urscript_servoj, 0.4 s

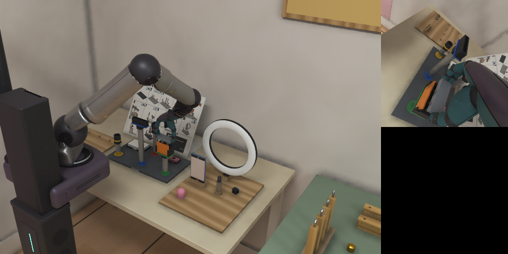R joints 57 49 46 95 3 62 -111, 470 -87 941, -2 1 -100, -2 100 1, 64, tips 15 7 125, 24 86 126, 6 86 125, -10 42 56, -22 42 51. Torso joints 703. Base. Camera -679 -1016 1781, 72 50 -47, 58 -81 2
servoj([0.9988, 0.8532, 0.7995, 1.6510, 0.0449, 1.0817, -1.9346])
rq_move(85)
set_thumb([0.015, 0.007, 0.125])
set_index([0.024, 0.086, 0.126])
set_middle([0.006, 0.086, 0.125])
set_ring([-0.010, 0.042, 0.056])
set_little([-0.022, 0.042, 0.051])
set_torso([0.703])
set_base([0.000, 0.000, 0.0000])

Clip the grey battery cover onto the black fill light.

servoj([0.9971, 0.8548, 0.7988, 1.6556, 0.0435, 1.0723, -1.9349])
rq_move(124)
set_thumb([0.017, 0.036, 0.121])
set_index([0.023, 0.070, 0.125])
set_middle([0.006, 0.070, 0.122])
set_ring([-0.011, 0.042, 0.056])
set_base([0.000, 0.000, -0.0001])
